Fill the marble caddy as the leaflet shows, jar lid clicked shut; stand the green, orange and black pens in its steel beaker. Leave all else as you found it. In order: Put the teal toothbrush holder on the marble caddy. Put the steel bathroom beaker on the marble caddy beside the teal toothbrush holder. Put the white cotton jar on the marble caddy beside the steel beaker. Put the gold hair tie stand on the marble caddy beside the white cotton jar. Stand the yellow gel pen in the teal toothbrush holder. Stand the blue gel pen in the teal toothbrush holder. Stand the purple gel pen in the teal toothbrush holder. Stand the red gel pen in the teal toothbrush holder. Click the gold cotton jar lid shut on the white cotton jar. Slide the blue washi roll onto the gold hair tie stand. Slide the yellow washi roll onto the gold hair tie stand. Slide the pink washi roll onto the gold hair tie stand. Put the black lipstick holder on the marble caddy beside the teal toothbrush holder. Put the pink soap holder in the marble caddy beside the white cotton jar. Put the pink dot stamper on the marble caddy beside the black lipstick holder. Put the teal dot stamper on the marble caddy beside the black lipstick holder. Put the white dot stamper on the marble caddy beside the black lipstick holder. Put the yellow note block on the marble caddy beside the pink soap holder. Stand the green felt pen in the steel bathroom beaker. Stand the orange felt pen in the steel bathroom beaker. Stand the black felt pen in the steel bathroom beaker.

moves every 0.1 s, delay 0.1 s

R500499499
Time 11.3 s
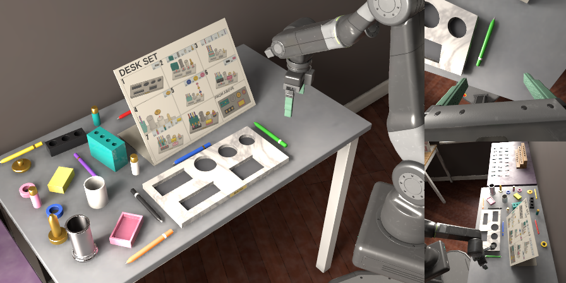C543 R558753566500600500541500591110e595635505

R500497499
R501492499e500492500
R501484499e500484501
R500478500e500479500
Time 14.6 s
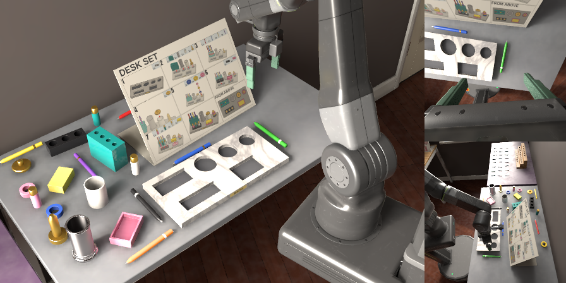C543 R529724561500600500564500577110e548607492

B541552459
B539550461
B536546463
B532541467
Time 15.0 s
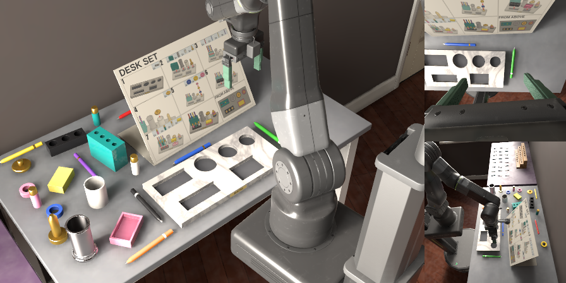C543 R516725561500600500573500569110e527607490

B528536471
B523530476
B518523481
B513516487
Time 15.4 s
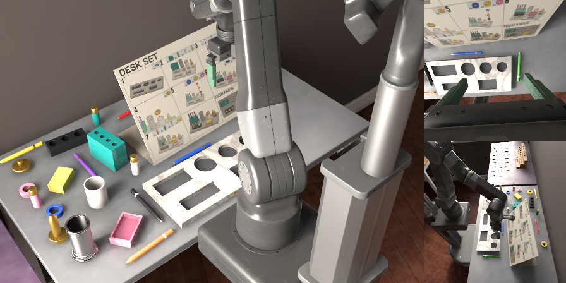C543 R508725562500600500578500563110e514607491

B507509493
hold
hold
hold
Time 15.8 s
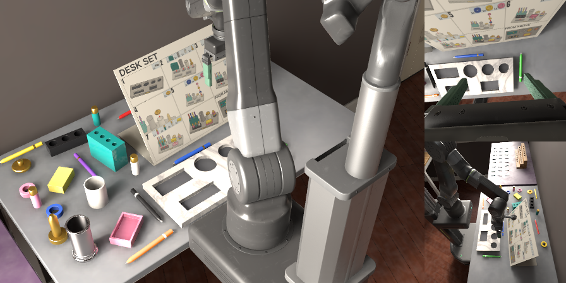C543 R507724562500600500578500562110e512607491

hold
hold
hold
hold
R494501496
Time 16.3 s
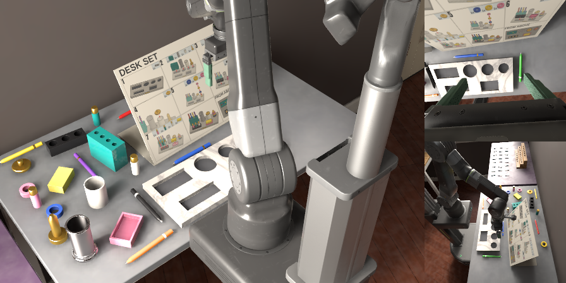C543 R507725562500600500578500562110e511607491

R486503493499499500500
R475506487
R464509482499498499500
R455511478498497499500
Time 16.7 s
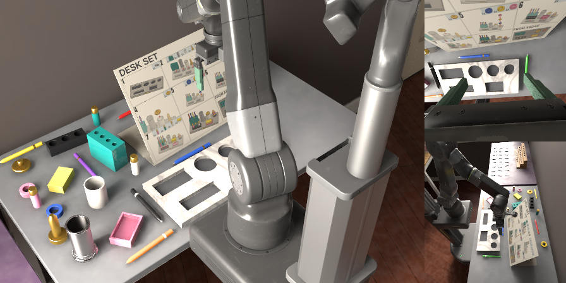C543 R497727557501600498577500564110e507607490

R449512476498498500460
R447513474498498500460
R447513474499497500460
R447513475499497500461
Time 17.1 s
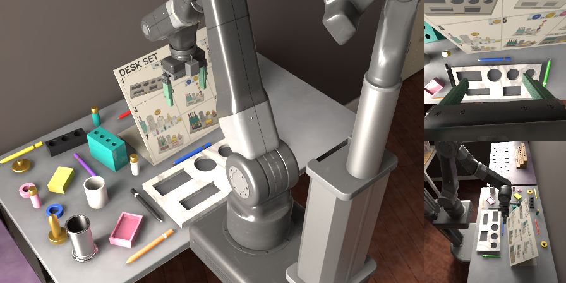C543 R474733547502600496575501567084e496609488

R447514475499497500500
R446514475
R446515476500497501500
R446516480500497501500
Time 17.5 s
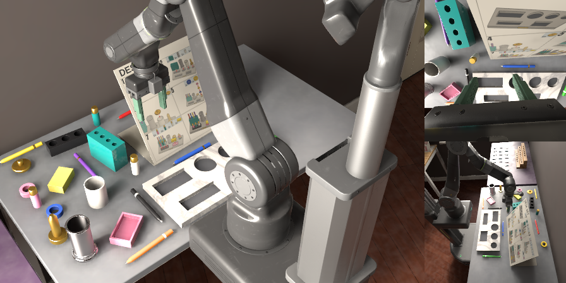C543 R450740537503600496572501570067e483613487

R447518485501497501500
R449522496502496501500
R454525508503496502500
R465524517502497502500
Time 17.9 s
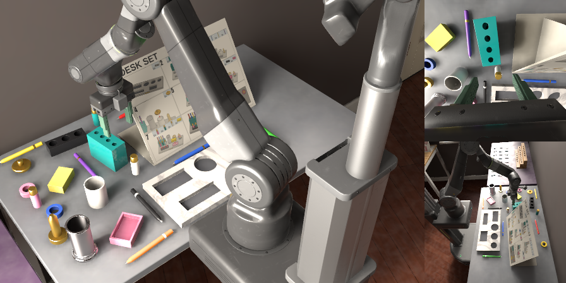C543 R428749534503600498568499573067e468622488

R476520519502497503500
R486513516
R493507511
R498503505
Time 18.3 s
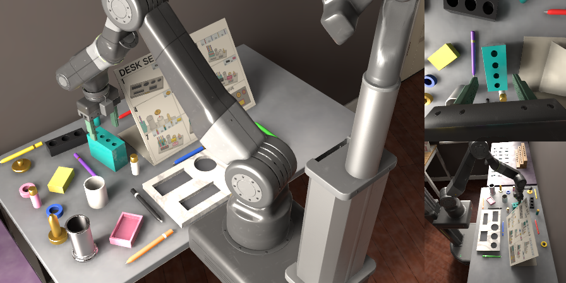C543 R420756541501600500566500575067e461629493

hold
R501499500
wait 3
R502499500
hold
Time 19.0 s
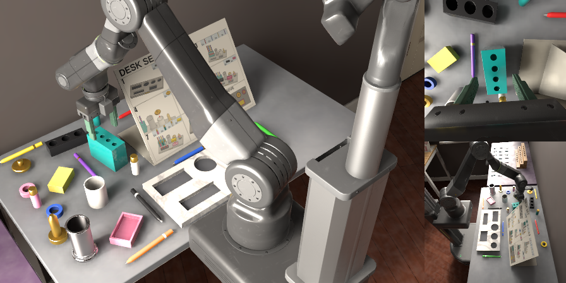C543 R420756542500600500566500575067e461629494

R502499499
hold
hold
hold
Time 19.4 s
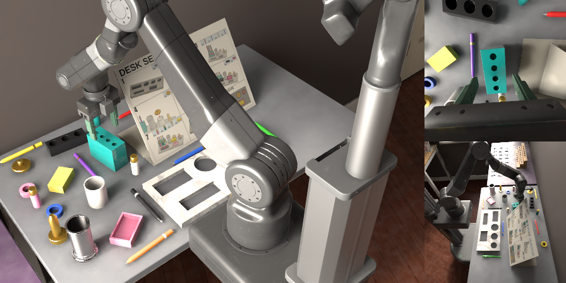C543 R420756541500600500566500575067e461629494

R500507500
R500515500
R500523500
R500525500500500501500
R501522500
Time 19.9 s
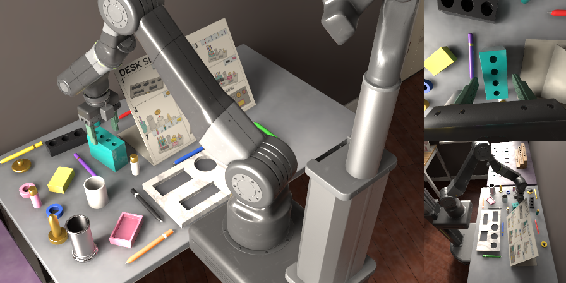C543 R420764542500600500566500575067e457634496

R501515500500500500460
R501508500500500500460
R501503500500500501460
hold
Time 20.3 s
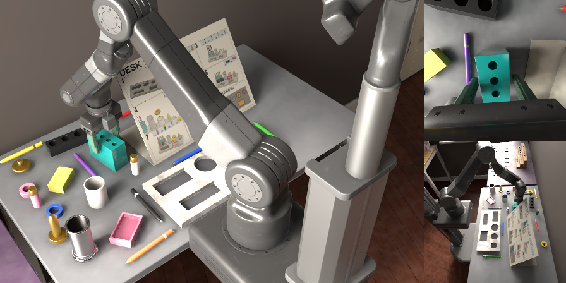C543 R420770542500600500566500575058e455637498

R501500499500500500460
R501500499500500499490
R501500500500500500490
R501500500500500500490
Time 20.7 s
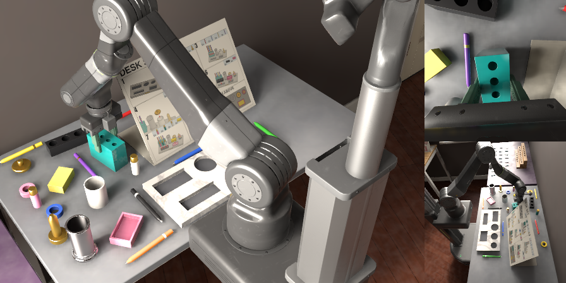C543 R420770542500600500566500575050e455637498

hold
hold
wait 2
R501493500
R501486499500498500500
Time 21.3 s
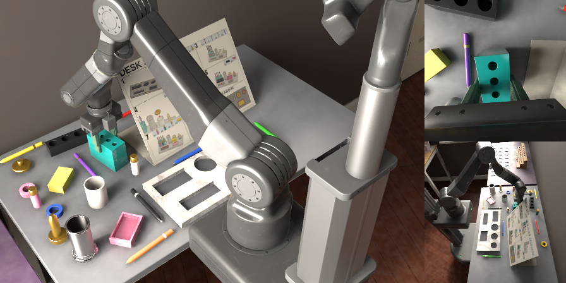C543 R420769542500600500566500575050e456637498

R501473494502491501500
R502462489503484502500
R506454485503477503500
R513454482503473503500
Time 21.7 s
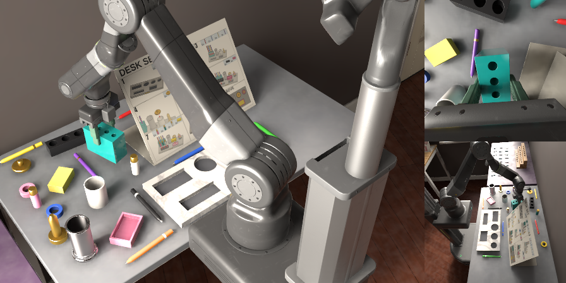C543 R421755538497600503547499588050e463626490

R524464477502471501500
R535476473501471500500
R544488471500471499500
R550497471500470499500
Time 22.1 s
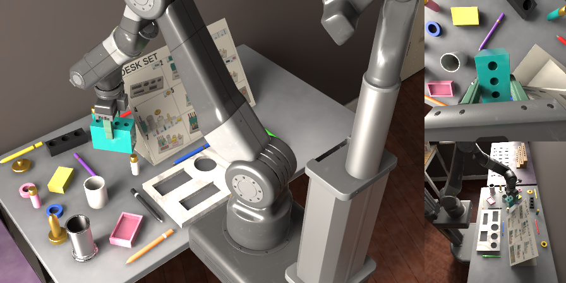C543 R435744527494600503505497600050e477614481

R552507473499470498500
R551515476499471498500
R547524481500473497500
R542529486500475497500
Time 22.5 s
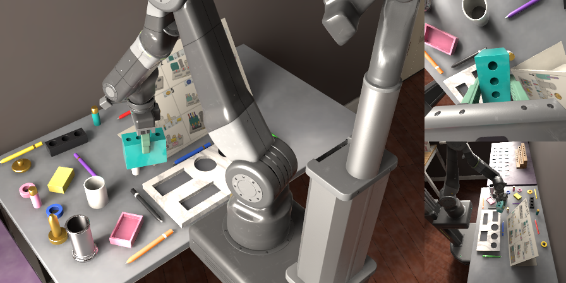C543 R456751516496600501462498592050e482611479

R535527491500479497500
R527522494500484498500
R519514496500489499500
R512508497500493499500
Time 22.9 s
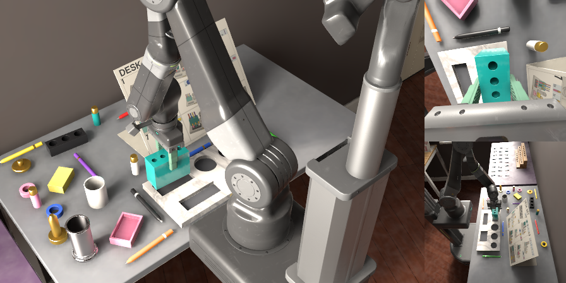C543 R468761513499600500440500580050e478615486

R506503498
hold
hold
hold
R500499500500500501500
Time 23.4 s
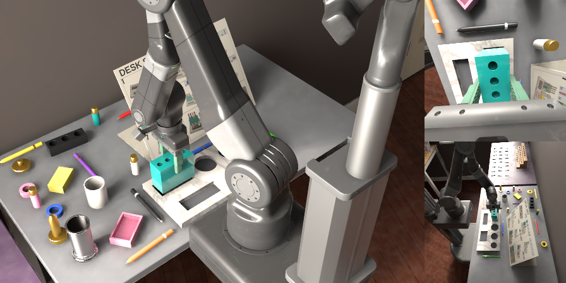C543 R469763513500600500438500578050e477616487

hold
R500501500
R500503500
R500504500
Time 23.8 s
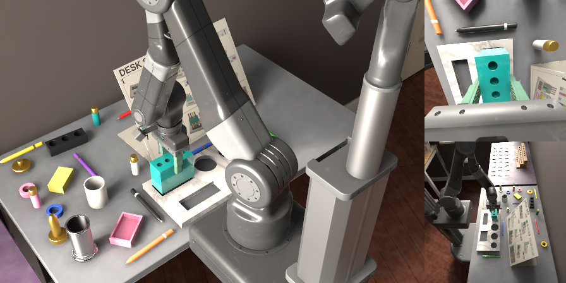C543 R469764513499600500438500578050e476617488

R501504499
R501504499
R501504500
R501505500500500500510
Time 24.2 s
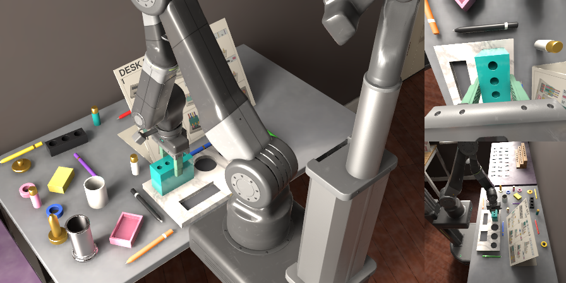C543 R469766513499600500438500578050e474618489

R501503499500500500509
hold
R501500500
hold
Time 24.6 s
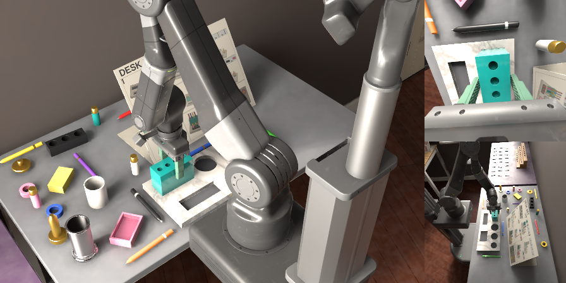C543 R469767513499600500438500578059e473619490

hold
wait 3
R501492499
R500483499
R499474497
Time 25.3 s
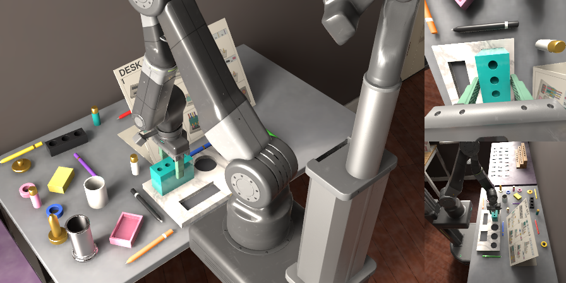C543 R469765513499600500438500578059e476617488

R496469494
R486470483
R473476471500501500518
R464483461
